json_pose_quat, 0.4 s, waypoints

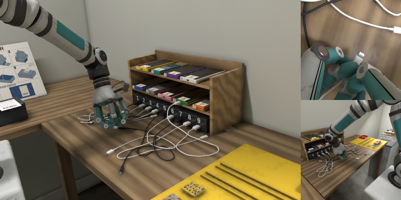R 493 86 28, 1 -45 -89, -91 37 -19, 12, tips 0 -12 133, -21 7 91, 9 12 131, 14 0 115, 10 -10 116. Base. Camera 165 -793 459, 45 83 -34, 86 -50 -7
{"arm": {"position": [0.493, 0.086, 0.028], "rotation": [0.123, 0.527, -0.817, 0.198], "gripper": 0.012, "thumb": [0.000, -0.012, 0.133], "index": [-0.021, 0.007, 0.091], "middle": [0.009, 0.012, 0.131], "ring": [0.014, 0.000, 0.115], "little": [0.010, -0.010, 0.116]}, "base": [0.000, 0.000, 0.000]}

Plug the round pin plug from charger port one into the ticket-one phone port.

{"arm": {"position": [0.471, 0.090, 0.002], "rotation": [0.135, 0.479, -0.846, 0.192], "gripper": 0.000, "thumb": [0.000, -0.008, 0.129], "index": [-0.020, 0.007, 0.093], "middle": [0.005, 0.008, 0.126], "ring": [0.014, -0.005, 0.110], "little": [0.013, -0.005, 0.111]}}
